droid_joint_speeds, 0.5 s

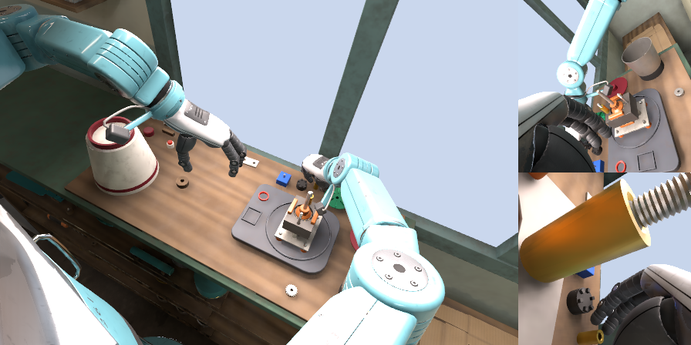R joints 84 15 -101 49 109 -28 -57, 672 -76 38, 34 -7 -94, 32 95 5, 22, tips 15 28 124, 24 65 125, 6 66 125. L joints 91 39 -77 128 67 -71 39, 413 44 229, 3 1 -100, -63 78 -1, 67, tips 15 -6 125, 24 -87 126, 6 -88 125. Torso joints 296. Base. Camera 165 -236 657, 53 37 -76, 63 -78 7

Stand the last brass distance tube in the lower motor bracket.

[0.00, 0.00, 0.00, 0.00, 0.00, 0.00, 0.00, 0.89, 0.000, 0.011, 0.000, 0.000, -0.013, 0.000, 0.000, -0.016, 0.000, 0.00, 0.00, 0.00, 0.00, 0.00, 0.00, 0.00, 0.31, 0.000, 0.000, 0.000, 0.000, 0.000, 0.000, 0.000, 0.000, 0.000, 0.000, 0.000, 0.000, 0.000]
